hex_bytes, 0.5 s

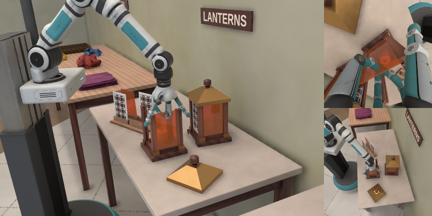R -23 539 1295, -2 100 9, -36 -9 93, 1, tips 0 -8 134, 100 -32 140, 6 7 133, -5 7 133, -95 -31 143. Base. Camera 730, -3 36 93, 100 7 0

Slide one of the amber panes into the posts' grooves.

7FF7F680F800800800FB48007638798008008008828958A57758C58DE82C812825800800800
